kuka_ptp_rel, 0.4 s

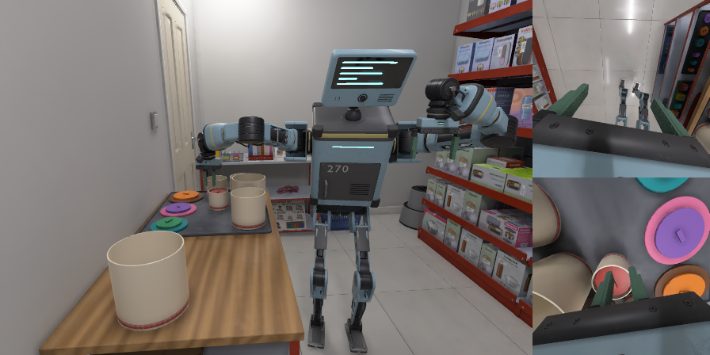R joints 133 21 91 113 79 77 41, 164 -642 138, 0 -1 -100, 10 -99 1, 27. L joints 132 46 -69 110 113 -115 72, 414 219 333, 0 0 -100, 0 -100 0, 110. Torso joints 410. Base. Camera 1422 -191 516, -96 -14 -26, -14 99 -1

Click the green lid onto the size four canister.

R: PTP_REL {A1 -4.38, A2 0.44, A3 3.11, A4 -17.50, A5 0.55, A6 2.50, A7 26.18}
